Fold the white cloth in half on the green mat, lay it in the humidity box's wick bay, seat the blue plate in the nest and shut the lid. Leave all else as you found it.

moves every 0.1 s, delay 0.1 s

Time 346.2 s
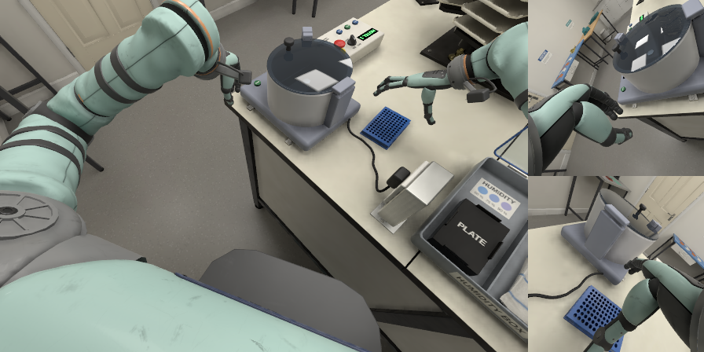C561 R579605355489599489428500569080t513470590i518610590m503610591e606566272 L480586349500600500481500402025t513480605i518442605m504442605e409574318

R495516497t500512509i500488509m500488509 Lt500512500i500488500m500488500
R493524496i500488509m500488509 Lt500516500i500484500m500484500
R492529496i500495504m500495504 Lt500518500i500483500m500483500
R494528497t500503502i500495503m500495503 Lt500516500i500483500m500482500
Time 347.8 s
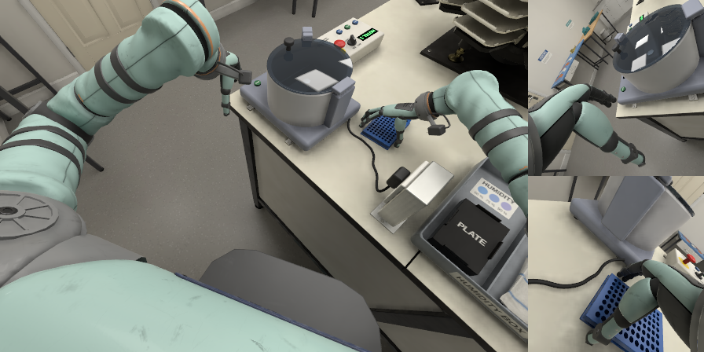C561 R575627354489599489428500569080t513486601i518587604m503593604e600577272 L480586349500600500481500402080t512511603i518412605m504410605e409574318

Rt500511503
Rt500503501i500494501m500500501
Rt500509502i500486501m500500501
Rt500518503i500481501m500497501
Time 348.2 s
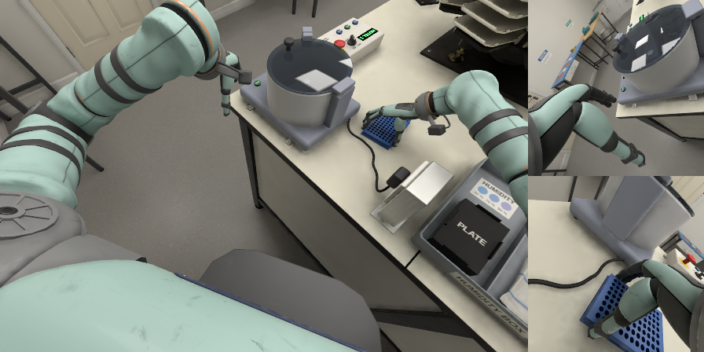C561 R575627354489599489428500569080t513491603i518582605m503585606e600577272 L480586349500600500481500402080t512511603i518412605m504410605e409574318

Rt501521504m500495501
Rt501523504i499480500m500492500
Rt501522504i499481500
Rm500495500
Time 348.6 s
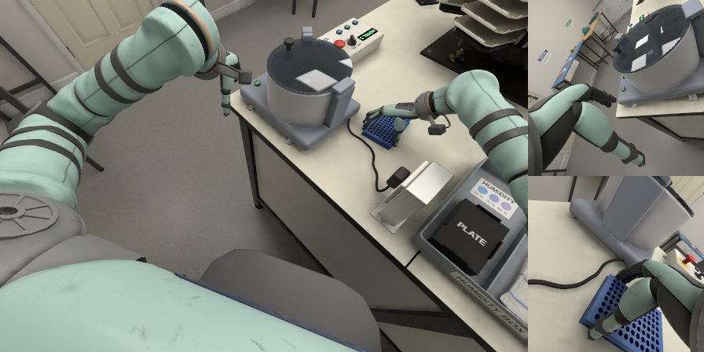C561 R575627354489599489428500569077t512491604i518580605m503582606e600577273 L480586349500600500481500402080t512511603i518412605m504410605e409574318

R500493498t502525504i499480500
R500484498
R500476499m500495500
R500472499i499479500
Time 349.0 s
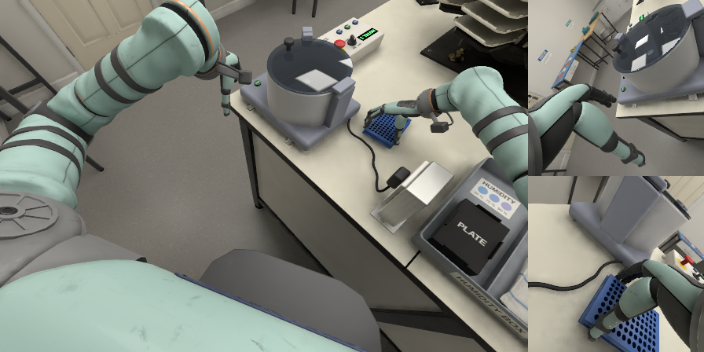C561 R575623354489599489428500569077t513491604i518580605m503582606e602575272 L480586349500600500481500402080t512511603i518412605m504410605e409574318

R500470499
R500470501
R500478506
R500488510
